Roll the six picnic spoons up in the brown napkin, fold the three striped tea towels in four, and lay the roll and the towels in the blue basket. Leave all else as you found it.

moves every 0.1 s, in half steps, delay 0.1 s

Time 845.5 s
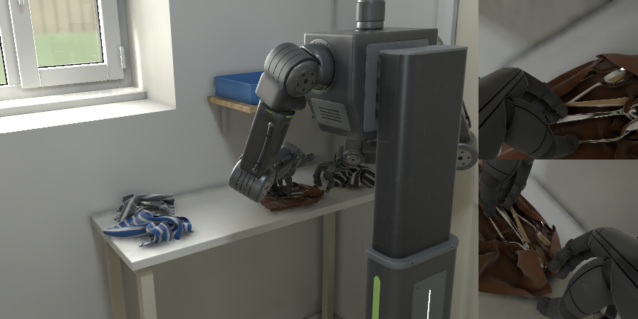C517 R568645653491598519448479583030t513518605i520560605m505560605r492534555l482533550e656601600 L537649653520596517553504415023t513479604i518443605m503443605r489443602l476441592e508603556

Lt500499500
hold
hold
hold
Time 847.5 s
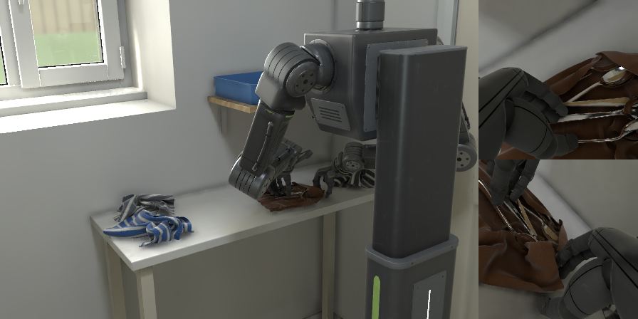C517 R568649653491598519448479583030t513518605i520560605m505560605r492534555l482533550e655602599 L537649653524597509553495415022t512478605i518443605m503443605r489443602l476441592e508602559

L499502499489500494500
L499500499493500496500
hold
hold
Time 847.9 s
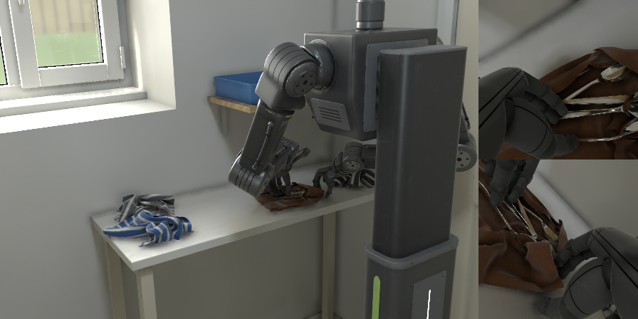C517 R568649653491598519448479583030t513518605i520560605m505560605r492534555l482533550e655602599 L537649653528596503552488416022t513478605i518443605m503443605r489443602l476441592e507602561

hold
hold
hold
hold
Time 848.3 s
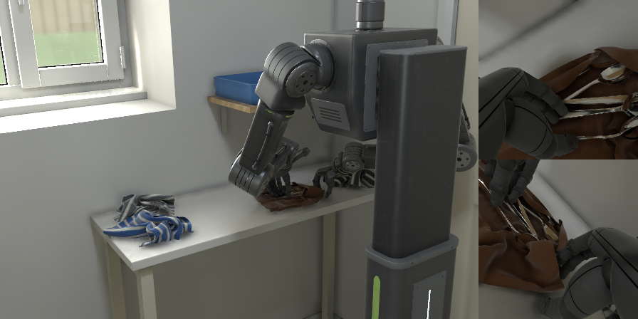C517 R568649653491598519448479583030t513518605i520560605m505560605r492534555l482533550e655602599 L537649653528596503552488416022t513478605i518443605m503443605r489443602l476441592e507602561

hold
Rt500504500i500497500m500496500
Rt500505500i500495500m500495500
Rt500505500m500495500
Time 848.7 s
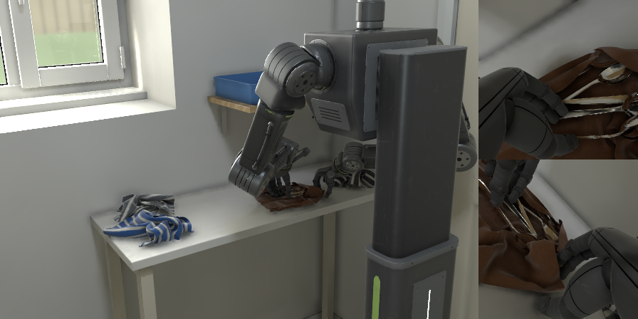C517 R568649653491598519448479583026t513520605i520559605m505558605r492534555l482533550e655602599 L537649653528596503552488416022t513478605i518443605m503443605r489443602l476441592e507602561

Rt500505500i500495500m500494500
Rt500504500i500495500m500494500
Rt500504500i500495500m500494500
Rt500504500i500495500m500494500
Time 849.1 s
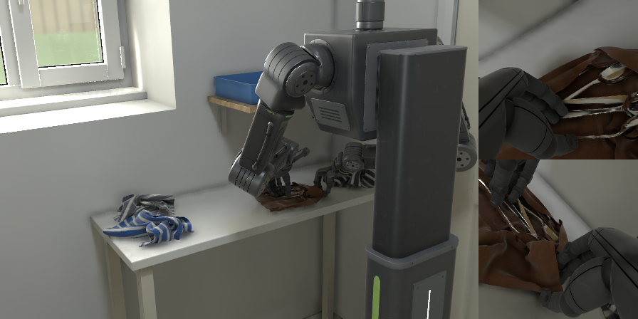C517 R568649653491598519448479583014t513526605i520553605m505551606r492534555l482533550e655602599 L537649653528596503552488416022t513478605i518443605m503443605r489443602l476441592e507602561

Rt500505500i500495500m500494500
Rt500505500i500495500m500494500
Rt500505500i500495500m500494500
Rt500505500i500495500m500494500
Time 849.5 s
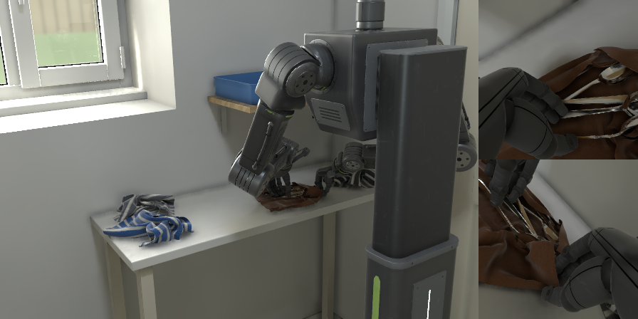C517 R568649653491598519448479583002t513531605i520547605m505544606r492534555l482533550e655602599 L537649653528596503552488416022t512478605i518443605m503443605r489443602l476441592e507602561

Rt500505500i500494500m500494500
Rt500507500i499494499m500495499
Rt500509499i499494498
Rt500512496i498495498m499493496l500500499
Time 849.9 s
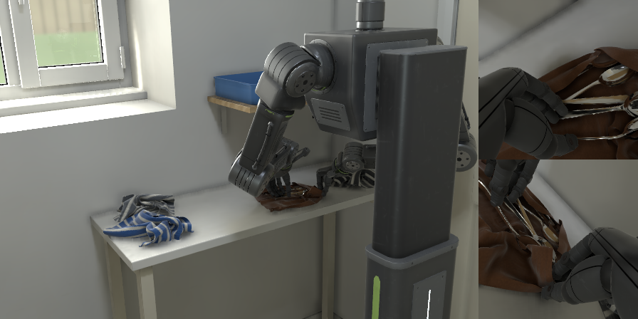C517 R568649653491598519448479583000t513532606i521542605m506542608r492534555l482533550e655602599 L537649653528596503552488416022t513478605i518443605m503443605r489443602l476441592e507602561

Rt501522492i497491496m498489493r500500498l500500498
Rt502529488i495487495m497485491l501500498
Rt503530487r500500497l501500498
Rm498485491l501500498
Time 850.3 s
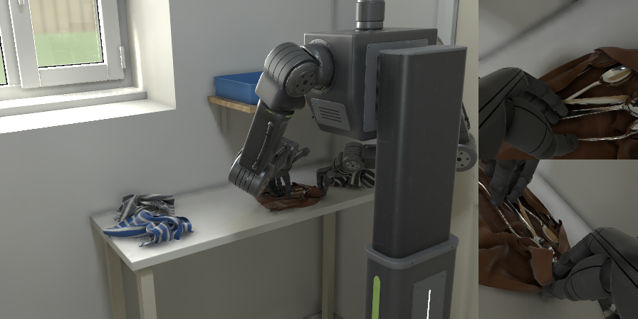C517 R568649653491598519448479583000t512533606i520540605m505542607r492534554l482533549e655602599 L537649653528596503552488416022t513478605i518443605m503443605r489443602l476441592e507602561

Rr500500498
Rr500500498l500500498
Rr500500498
Rr500500498l500500498
Rr500500498
Rr500500498l500501498
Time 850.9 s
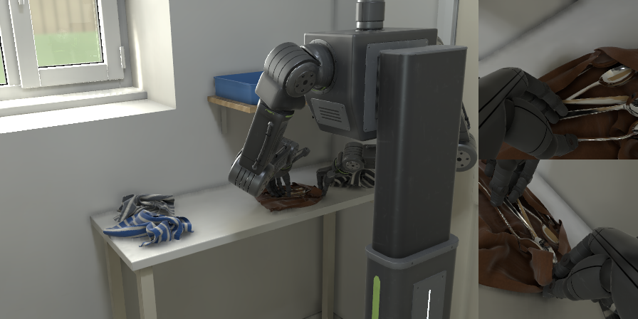C517 R568649653491598519448479583000t512533606i520539605m506542607r492534550l482533545e655602599 L537649653528596503552488416022t513478605i518443605m503443605r489443602l476441592e507602561

Rr500501498
hold
Rl500501499 L501500499
Rr500501499 L501502499
L501504499
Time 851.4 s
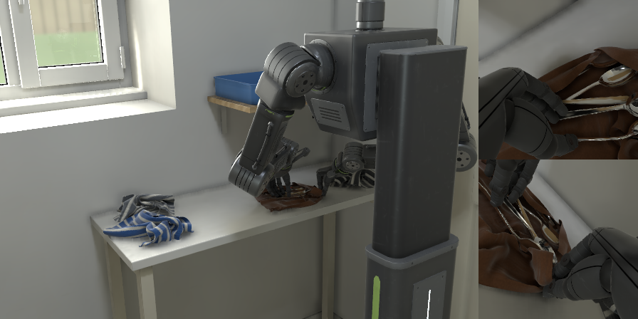C517 R568649653491598519448479583000t512533606i520539605m506542607r492534548l482534543e655602599 L537649653528596503552488416022t512478605i518443605m503443605r489443602l476441592e507602561

L501506499
Rr499501499
L501504499
hold
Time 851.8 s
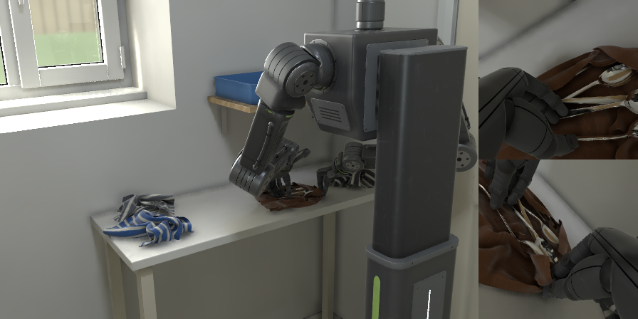C517 R568649653491598519448479583000t512533606i520539605m506542607r492536547l482535543e655602599 L537650653528596503552488416022t512478605i518443605m503443605r489443602l476441592e508602561

Lt500500499
hold
hold
hold
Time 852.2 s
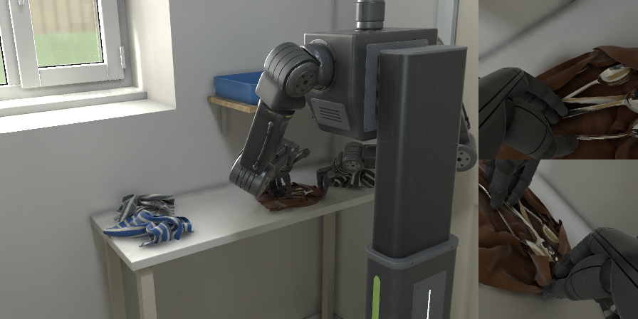C517 R568649653491598519448479583000t512533606i520539605m506542607r491536547l482535543e655602599 L537650653528596503553488416022t513478604i518443605m503444605r489443602l476441592e508602561

Lr500499500
hold
Lm501499501
hold
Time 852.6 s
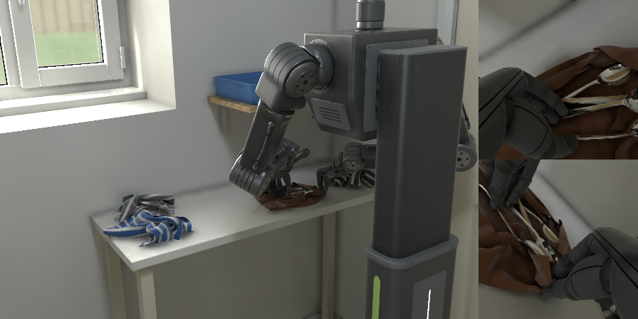C517 R568649653491598519448479583000t512533606i520539605m506542607r491536547l482535543e655602599 L537650653528596504553488416022t513478604i518444605m503444605r489443602l476441592e508602561

hold
Lt500500501
hold
Lm499498501
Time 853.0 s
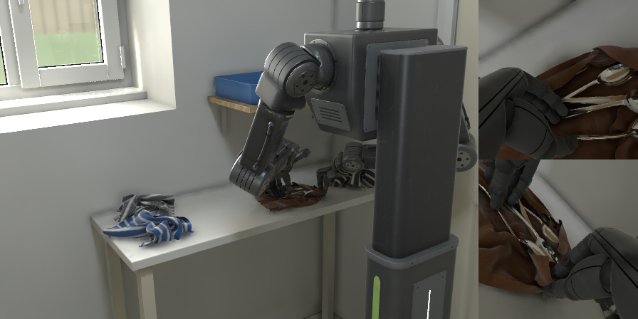C517 R568649653491598519448479583000t512533606i520539605m506542607r491536547l482535543e655602599 L537650653528596504553488416022t512478604i518443605m504444605r490443602l476441592e508602561

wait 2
Lm500497501
hold
Lt500499499
hold
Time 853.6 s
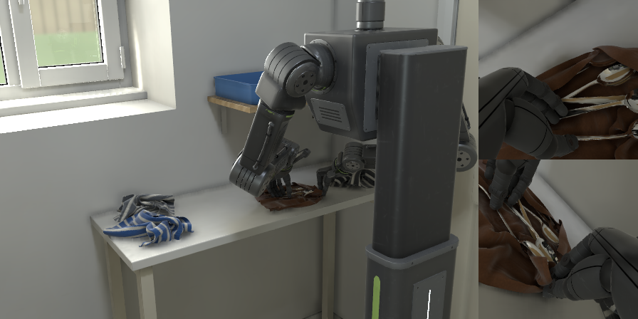C517 R568649653491598519448479583000t512533606i520539605m506542607r491536547l482535543e655602599 L537650653528596503553488416022t512478605i518443605m504444605r489443602l476441592e508602561

hold
Li500500501m499497501
hold
Lm499496501
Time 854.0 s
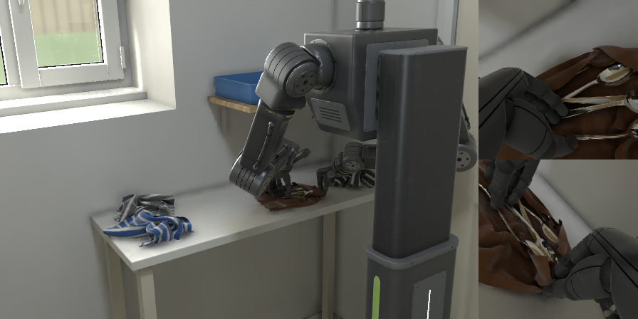C517 R568649653491598519448479583000t512533606i520539605m506542607r491536547l482535543e655602599 L537650653528596504553488416021t513478604i518443605m503444605r489443602l476441592e508602561

hold
L500504497501500501500m500497501
L502504496506498503500i500499500
L502504496507498504500
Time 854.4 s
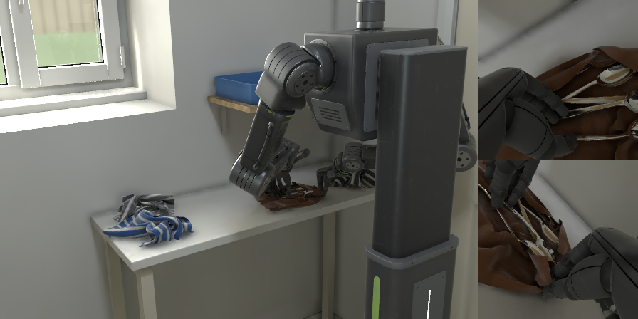C517 R568649653491598519448479583000t512533606i520539605m506542607r491536547l482535543e655602599 L537650653527596504553489416021t513478604i518444606m503443605r489443602l476441592e508602561

L502504496508496506500
L502504496508496506500t500500501i500499500
L502502496508496506500i500499499m501497501
L502504496507498504500t500500501
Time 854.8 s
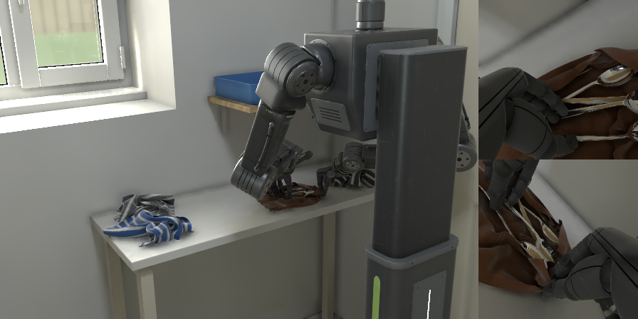C517 R568649653491598519448479583000t512533606i520539605m506542607r491536547l482535543e655602599 L537650653524597510555495417022t512478604i518443606m503443605r489442602l476441592e509603559

Lm500498500
Li500501500
Li500501500
L501502499t500500499
